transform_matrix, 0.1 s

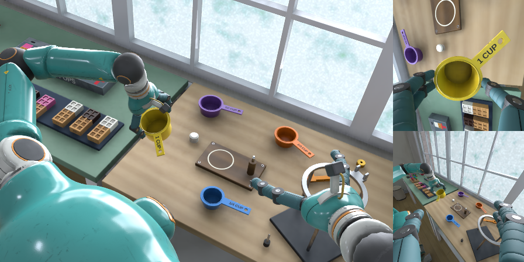R 293 -226 409, 57 73 -37, 81 -57 11, 126, tips 0 -75 146, 12 74 147, -12 74 147. L 430 234 142, 33 0 -94, -94 -1 -33, 83, tips 0 50 146, 12 -50 146, -12 -49 146. Base. Camera -209 -359 988, 58 40 -71, 61 -79 5
right matrix: 0.131 0.812 0.569 0.293 0.367 -0.573 0.733 -0.226 0.921 0.113 -0.373 0.409; gripper: 0.126; thumb: 0.000 -0.075 0.146; index: 0.012 0.074 0.147; middle: -0.012 0.074 0.147
left matrix: 0.005 -0.944 0.330 0.430 -1.000 -0.006 -0.001 0.234 0.003 -0.330 -0.944 0.142; gripper: 0.083; thumb: 0.000 0.050 0.146; index: 0.012 -0.050 0.146; middle: -0.012 -0.049 0.146
base: 0.000 0.000 0.000

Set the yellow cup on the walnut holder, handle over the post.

right matrix: 0.131 0.811 0.569 0.293 0.368 -0.573 0.732 -0.226 0.921 0.113 -0.374 0.409
left matrix: 0.137 -0.914 0.383 0.434 -0.989 -0.146 0.005 0.246 0.051 -0.379 -0.924 0.151; gripper: 0.068; thumb: 0.000 0.040 0.146; index: 0.012 -0.042 0.147; middle: -0.012 -0.043 0.147
